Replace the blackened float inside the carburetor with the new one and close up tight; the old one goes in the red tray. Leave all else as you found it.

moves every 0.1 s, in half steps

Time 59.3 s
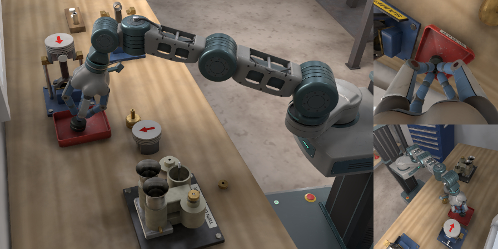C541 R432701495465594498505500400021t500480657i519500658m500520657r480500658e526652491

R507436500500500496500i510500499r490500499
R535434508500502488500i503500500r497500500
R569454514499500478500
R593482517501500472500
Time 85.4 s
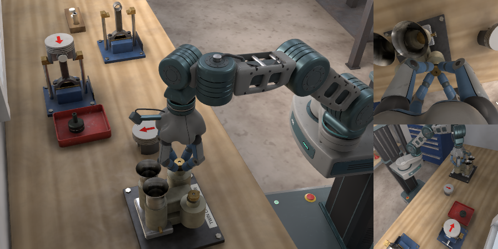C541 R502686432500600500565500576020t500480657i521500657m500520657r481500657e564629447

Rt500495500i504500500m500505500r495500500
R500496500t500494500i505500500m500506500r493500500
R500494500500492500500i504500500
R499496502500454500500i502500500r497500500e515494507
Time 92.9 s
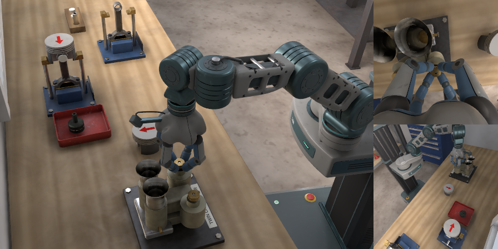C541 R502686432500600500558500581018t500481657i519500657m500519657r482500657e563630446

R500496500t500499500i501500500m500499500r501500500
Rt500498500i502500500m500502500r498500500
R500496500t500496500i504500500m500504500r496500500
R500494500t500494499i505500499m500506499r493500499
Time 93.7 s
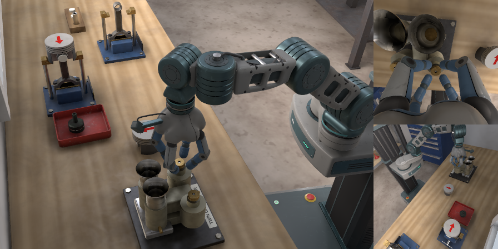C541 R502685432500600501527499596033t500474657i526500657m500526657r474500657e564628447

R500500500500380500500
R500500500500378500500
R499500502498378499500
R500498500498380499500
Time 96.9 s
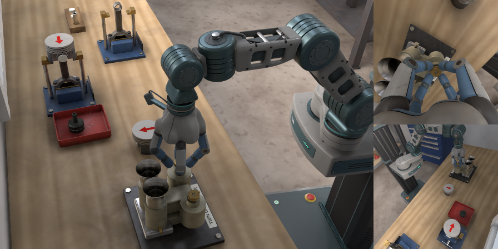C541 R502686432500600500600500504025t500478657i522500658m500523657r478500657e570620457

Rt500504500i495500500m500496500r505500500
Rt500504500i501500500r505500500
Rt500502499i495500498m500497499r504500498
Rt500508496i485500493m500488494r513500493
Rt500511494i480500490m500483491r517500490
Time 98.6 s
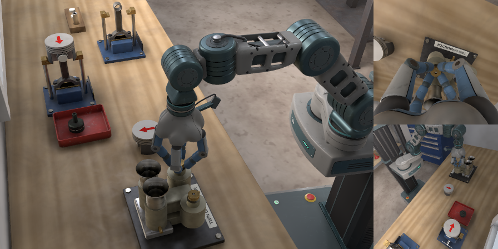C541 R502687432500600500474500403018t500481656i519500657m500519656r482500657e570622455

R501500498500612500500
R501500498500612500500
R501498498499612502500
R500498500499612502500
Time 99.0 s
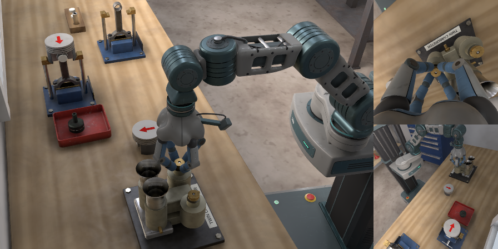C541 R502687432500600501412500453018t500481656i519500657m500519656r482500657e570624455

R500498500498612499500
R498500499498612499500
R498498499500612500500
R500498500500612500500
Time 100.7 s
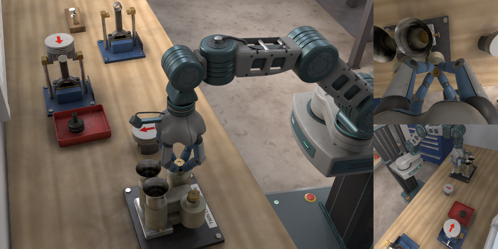C541 R502687432500600500557500582019t500481657i520500657m500519656r482500657e570626455

Rt500508496r516500491
Ri483500491
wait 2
R500496500t500504498i491500496m500493497r508500496
R500494500t500500501i500500501m500501500r500500501
R500494500t500498500i502500500m500502500r498500500
R500494500t500496500i504500500m500504500r496500500
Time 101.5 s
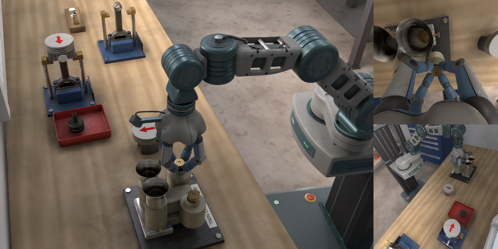C541 R502686432500600500557500582023t500479657i522500658m500522657r479500658e570626455

R500494500t500494500i506500499m500505500r494500499
R500496500500492500500
R499498502500452500500r496500500e498492503
R499498502501408498500i501500500
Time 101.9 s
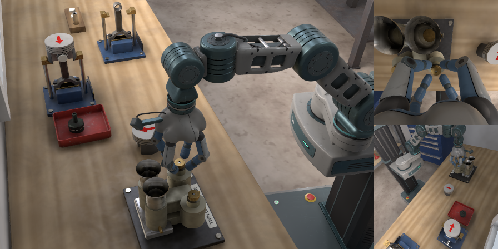C541 R502685432500600500536500593033t500474657i527500657m500526657r474500657e570625455

R499500502501388498500e501492503
R502502501500384500500
R502500501500382500500
R500498500500382500500
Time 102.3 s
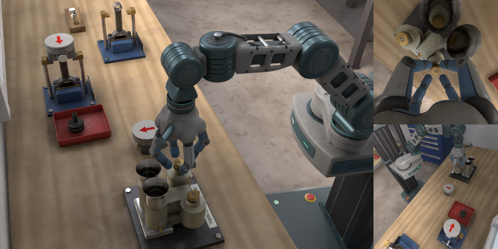C541 R502685432500600500454500589033t500474657i527500658m500526657r473500657e570624455

R501500498500382500500
R500500500500382500500e501488503
R500500500500384500500
R499500502500384500500
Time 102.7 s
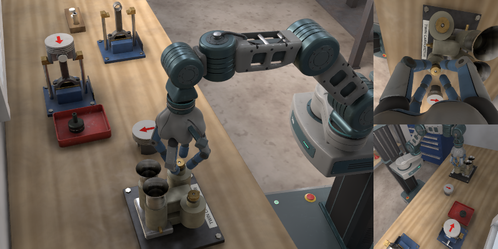C541 R502685432500600500403500522033t500474657i527500658m500526657r473500657e570622456

R500500500500382500500
R500500500500382500500
R500500500500384500500
R500500500500384500500
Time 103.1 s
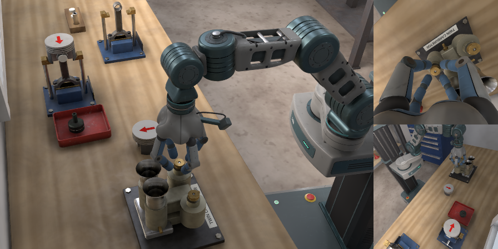C541 R502685432500600500420500440033t500474657i527500658m500526657r473500657e570621456

R499500502500382500500
R500500500500382500500e501504498
R500498500502384501500
R503498499502384501500
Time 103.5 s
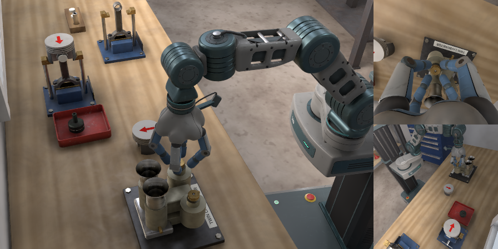C541 R502685432500600500493500400033t500474657i527500658m500526657r473500657e570621456

R500500500500382500500
R499502502500382500500
R500502500500384500500
R500504500500384500500e497500501
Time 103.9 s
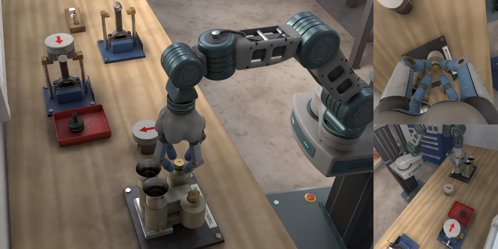C541 R502685432500600500571500430033t500474657i527500658m500526657r473500657e569619457

R499506502500382500500
R500504500500390500500
R500502500500430500500
hold
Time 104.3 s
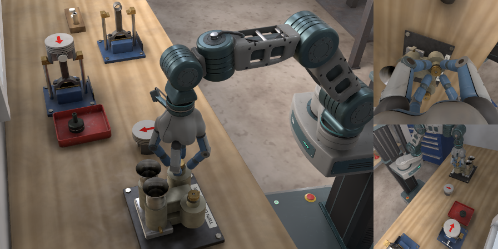C541 R502686432500600500599500486033t500474657i527500658m500526657r473500657e569618457

hold
hold
Rt500505500i495500500m500496500r504500500
hold
Rt500505500i495500500m500496500r504500500
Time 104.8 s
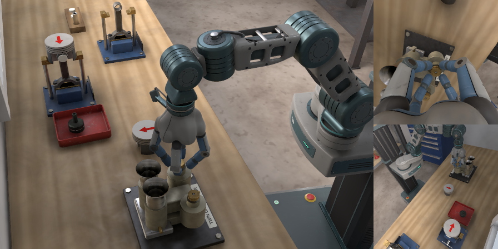C541 R502686432500600500599500485027t500477657i524500658m500524657r476500657e569618457

Rt500505500i495500500m500496500r504500500
Rt500505500i495500500m500496500r504500500
Rt500499500i495500500m500496500r504500500
Ri500500499m500501500r504500500
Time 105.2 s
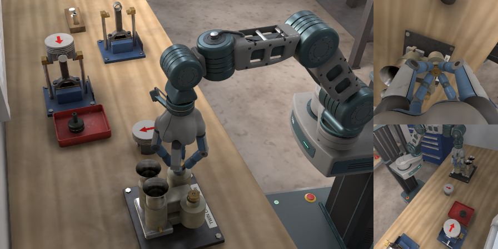C541 R502686432500600500599500485022t500479658i520500659m500521658r480500658e569618457

Rt500505498i493500497m500495498r505500498
Rt500512495i484500492m500486493r514500493
Rt500514494i481500490m500482491r516500491
R500500500500524500500r516500491
R501500498500568500500m500484492
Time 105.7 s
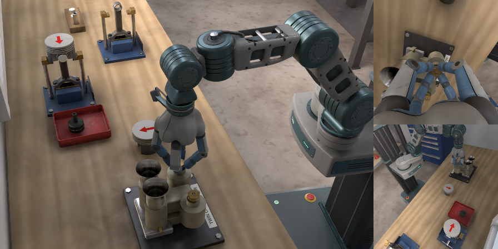C541 R502686432500600500598500479018t500482657i519500657m500520657r481500657e569618457

R501500498500600500500t500511495
R501500498500610500500t500513493i480500489m500482490r517500490e505510496
R501500498500610500500t500514493i478500488m500479489r520500489
R501500498500612500500t500516492i475500486m500477487r522500488
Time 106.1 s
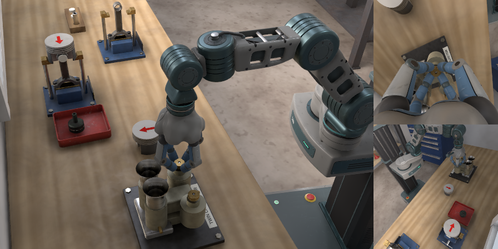C541 R502686432500600500556500417018t500482657i519500657m500519657r481500657e569620457

R501500498500612500500
R501500498500612500500e502508497
R501500498500612500500
R501498498500612500500
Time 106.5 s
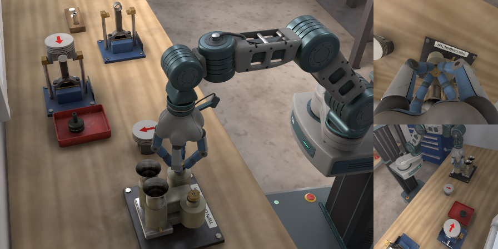C541 R502687432500600500477500403018t500482657i518500657m500519657r481500657e570621456

R498500499500612500500
R498500499500612500500e499510497
R498500499500612500500
R498500499500612500500
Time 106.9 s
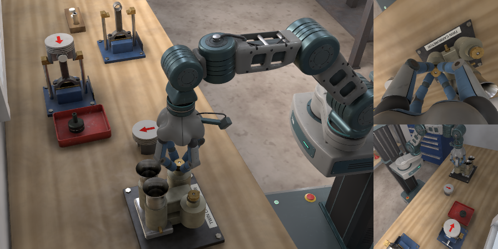C541 R502687432500600500413500451018t500482657i518500657m500519657r481500657e570622456

R498500499499612502500
R500500500499612502500
R500500500500612500500e501508498
R498500499500612500500
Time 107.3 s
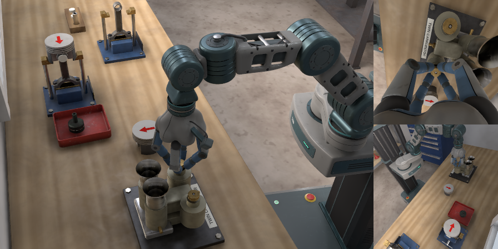C541 R502687432500600500405500531018t500482657i518500657m500519657r481500657e570623456

R500500500500612500500
R500500500500612500500
R500500500500612500500
R500500500500612500500
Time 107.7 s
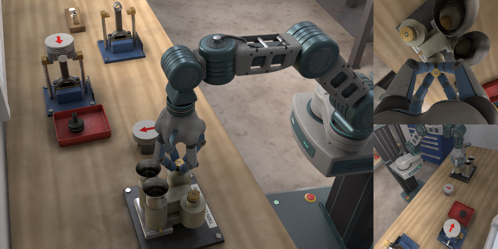C541 R502687432500600500458500591018t500482657i518500657m500519657r481500657e570624455

R500500500499612502500
R500500500500612500500e503508499
R500500500500612500500
R500500500500612500500
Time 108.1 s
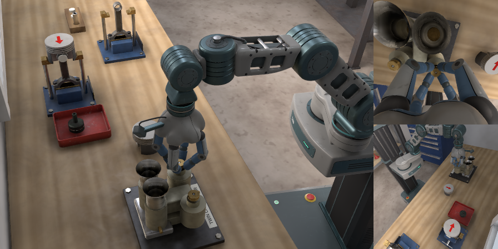C541 R502687432500600500538500593018t500482657i519500657m500519657r481500657e570625455

R500500500500588500500
R500500500500544500500i476501486m499478488r521501488
R500498500500512500500
Rt500514493i479501489m499481490r518501490
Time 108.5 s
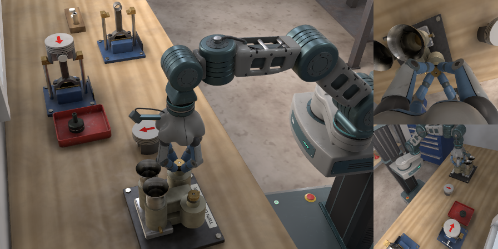C541 R502687432500600500571500570018t500482657i519500657m500519657r481500657e570626455

Rt500511495i483501491m499484492r514501493
Rt500506498i491501496m499492497r508501497
Rt500501500i499500500m500499500r501500500
R500496500t500498500i502500500m500502500r498500500
R500496500t500496499i504500499m500504499r496500499
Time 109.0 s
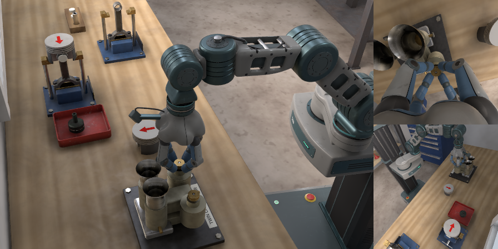C541 R502686432500600500571500570023t500480658i521500658m500522658r479500657e570625455

R500496500t500493499i506500499m500506499r494500499
R502494501t500494500m500506500
R500496500500474500500m500503500
R500498500500426500500r499500500
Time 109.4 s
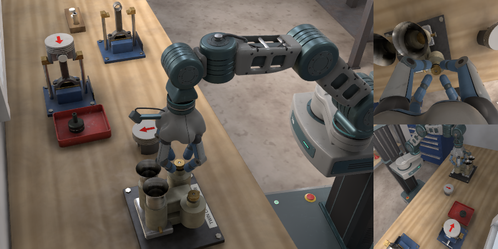C541 R502685432500600500560500580034t500474657i526500657m500527657r474500657e570625455

R500500500500392500500m500499500r499500501
R499500502500380500500e501496503
R500500500500378500500
R500500500500378500500e499492502
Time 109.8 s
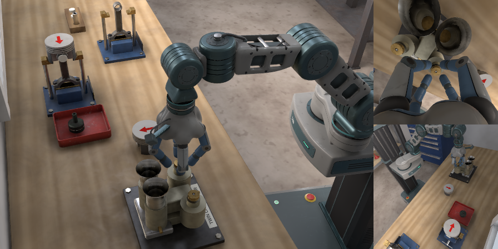C541 R502685432500600500477500597033t500474657i527500657m500526657r473500658e570625455

R501500503500380500500
R501500503500380500500
R500500500500378500500
R501500498500378500500e499490502
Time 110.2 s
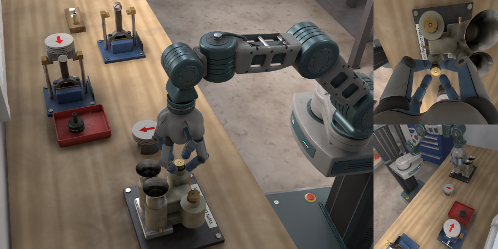C541 R502685432500600500410500543033t500474657i527500657m500526657r473500658e570624456

R500500500500378500500
R499500502500378500500
R500500500500378500500
R500500500500380500500
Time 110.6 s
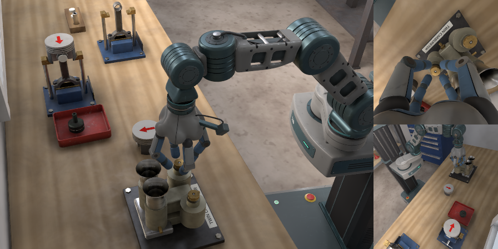C541 R502685432500600500410500457033t500474657i527500657m500526657r473500658e570622456

R499500502500380500500
R500498500500378500500
R501498498502378501500
R500500500502378501500
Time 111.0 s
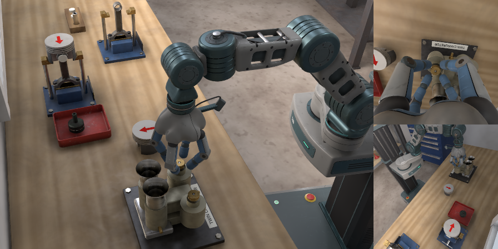C541 R502685432500600500477500403033t500474657i527500657m500526657r473500658e570621456

R500500500500378500500e499496502
R499500502500380500500
R500502500500380500500
R500504500500378500500
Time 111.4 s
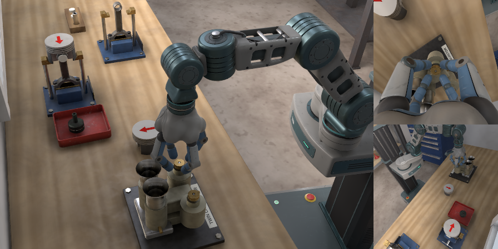C541 R502686432500600500561500421033t500474657i527500657m500526657r473500658e569619457

R500506500500378500500e500500500
R500504500500378500500
R503504499500406500500
R499502502500454500500
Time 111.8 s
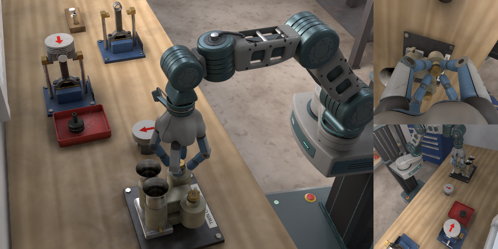C541 R502687432500600500599500484033t500474657i527500657m500526657r473500658e569619457

hold
R500498500500498500500
hold
hold
Rt500504500i495500500m500496500r505500500
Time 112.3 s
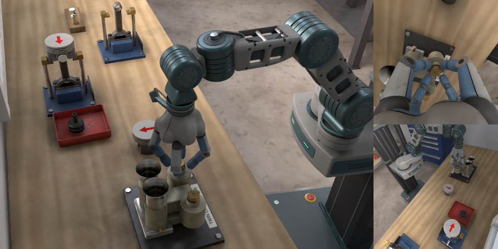C541 R502687432500600500599500486033t500474657i527500657m500526657r473500658e569619457

hold
Rt500505500m500496500r505500500
Rt500505500i495500500m500496500r505500500
Rt500505500i495500500m500496500r505500500
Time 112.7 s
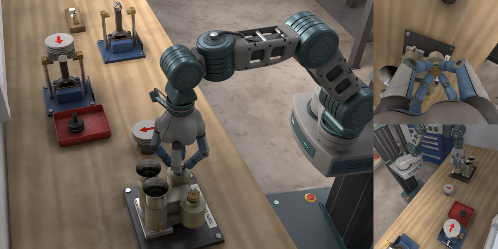C541 R502687432500600500599500486023t500479657i522500657m500522657r479500658e569619457

Rt500500501i498500500m500496500r505500500
Rt500506497i490500495m500491496r511500495
Rt500520488i470500481m500471482r530500481
Rt500526483i463500473m500464474r537500472
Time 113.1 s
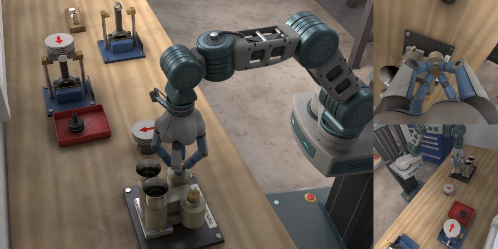C541 R502687432500600500599500486019t500481657i519500657m500519657r482500658e569619457

Rt500524485i464500475m500465476r536500474
R500498500499524502500t500523486m500466476
R500498500499568502500
R500498500500600500500e504506498
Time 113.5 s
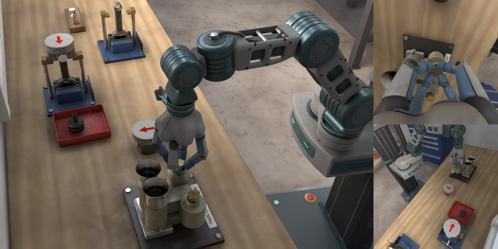C541 R502687432500600500593500465017t500482656i519500657m500519656r482500657e569619457

R500498500500612500500t500526483i461500470m500462471r539500469
R500498500500612500500t500529481i457500465m500458466r543500465
R501498498500612500500t500531478i454500460m500455461r546500459e501510494
R501498498500612500500
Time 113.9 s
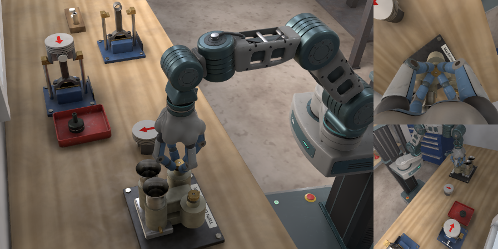C541 R502687432500600500538500407017t500482656i519500657m500518656r483500657e570620457

R501498498500612500500
R501498498500612500500
R501498498500612500500
R501498498500612500500
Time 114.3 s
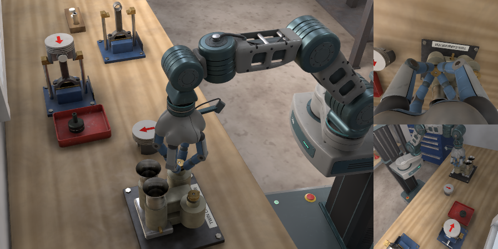C541 R502687432500600500457500409017t500482656i518500656m500518656r482500657e570621456

R501498498500612500500e500508496
R501498498500612500500
R500498500500612500500
R498498499498612499500
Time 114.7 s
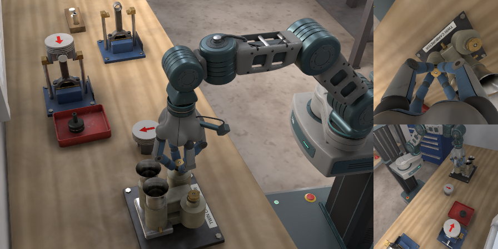C541 R502687432500600501405500470017t500482656i518500656m500518656r482500657e570622455

R498498499498612499500
R498498499500612500500e501508498
R498498499500612500500
R500498500499612502500
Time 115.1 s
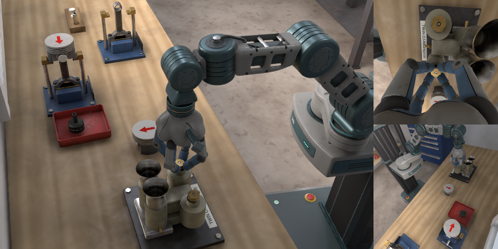C541 R502687432500600500413500549017t500482656i518500656m500518656r482500657e570623455

R500498500499612502500e503506499
R498498499500612500500
R498498499500612500500
R500498500500612500500
